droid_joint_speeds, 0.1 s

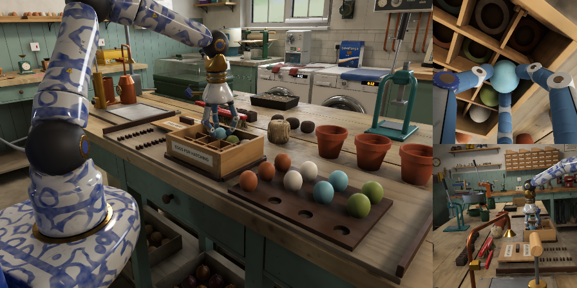R joints -28 33 -61 100 32 64 -24, 495 -135 81, 2 -2 -100, 95 -32 3, 34, tips 0 -25 147, 20 12 147, -23 13 146. Torso joints 484. Base. Camera -300 -538 386, 83 43 -36, 46 -89 -2

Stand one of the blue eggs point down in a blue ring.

[0.00, 0.00, 0.00, 0.00, 0.00, 0.00, 0.00, 0.87, 0.000, 0.000, 0.000, 0.000, 0.000, 0.000, 0.000, 0.000, 0.000, 0.000, 0.000, 0.000, 0.00]
